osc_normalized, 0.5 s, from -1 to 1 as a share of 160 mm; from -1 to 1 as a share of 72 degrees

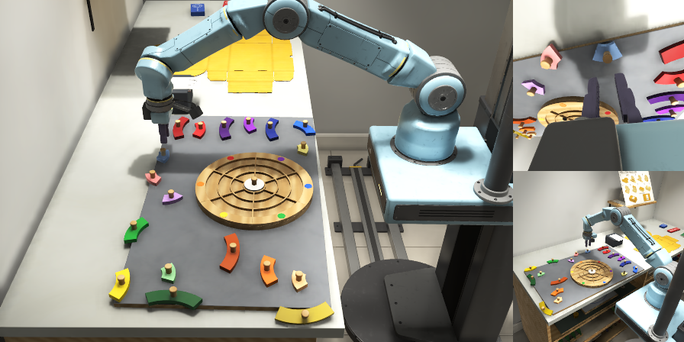R 723 12 87, 0 1 -100, 0 -100 -1, 21. Base. Camera 462 1224 859, 2 -81 -58, -100 -2 0

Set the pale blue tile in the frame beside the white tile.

[0.046, -0.029, -0.076, 0.000, 0.000, 0.000, 0.41, 0.000, 0.000, 0.000]
